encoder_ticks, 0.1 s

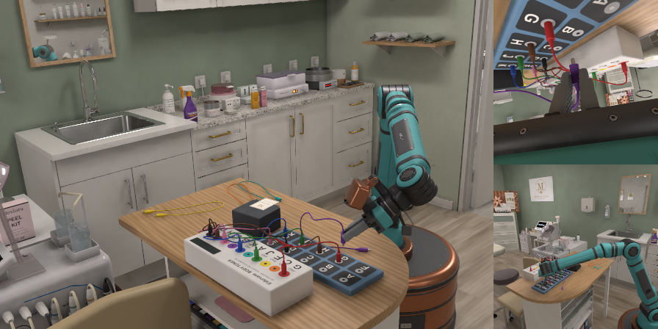R joints -36 21 85 -56 73 98, 832 343 115, 57 -57 -59, 71 71 0, 12. Base. Camera 1858 1048 740, -65 -69 -32, -71 70 -6
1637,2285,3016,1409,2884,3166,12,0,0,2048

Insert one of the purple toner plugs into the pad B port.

1642,2288,3013,1410,2881,3163,0,0,0,2048
